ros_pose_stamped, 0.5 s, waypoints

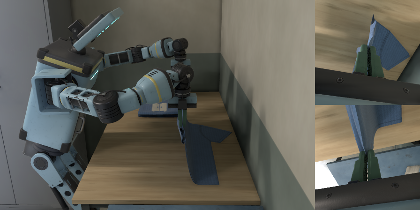R 570 -348 282, 0 1 -100, 100 -2 0, 4. L 582 297 277, 1 0 -100, 100 -1 1, 4. Base. Camera 529 -1630 831, -4 94 -34, 100 3 -3
right_pose: {position: {x: 0.5696, y: -0.3475, z: 0.2821}, orientation: {x: -0.713, y: -0.701, z: -0.002, w: 0.002}}
right_gripper: {position: 0.0039}
left_pose: {position: {x: 0.5823, y: 0.2971, z: 0.2767}, orientation: {x: 0.711, y: 0.703, z: 0.003, w: 0.005}}
left_gripper: {position: 0.0036}
base: {forward: 0.0000, left: 0.0000, turn_left: 0.000}

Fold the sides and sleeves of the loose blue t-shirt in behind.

right_pose: {position: {x: 0.5664, y: -0.3484, z: 0.2609}, orientation: {x: -0.716, y: -0.698, z: -0.010, w: -0.006}}
right_gripper: {position: 0.0023}
left_pose: {position: {x: 0.5802, y: 0.2977, z: 0.2566}, orientation: {x: 0.714, y: 0.700, z: 0.008, w: 0.011}}
left_gripper: {position: 0.0027}
base: {forward: -0.0002, left: 0.0001, turn_left: 0.000}
